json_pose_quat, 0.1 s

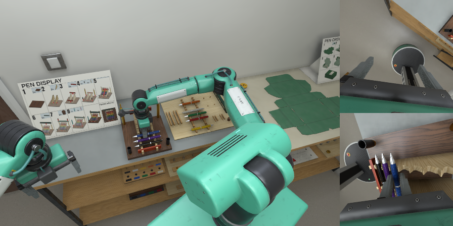R 571 -100 76, -14 6 -99, 92 -37 -16, 18. L 426 283 331, 0 0 -100, 0 -100 0, 110. Camera 45 201 915, 50 -44 -75, -63 -78 4
{"right": {"position": [0.571, -0.100, 0.076], "rotation": [0.066, -0.827, -0.557, 0.043], "gripper": 0.018}, "left": {"position": [0.426, 0.283, 0.331], "rotation": [0.000, -1.000, 0.000, 0.001], "gripper": 0.110}}

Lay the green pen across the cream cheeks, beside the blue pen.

{"right": {"position": [0.570, -0.101, 0.094], "rotation": [0.065, -0.827, -0.557, 0.042]}}
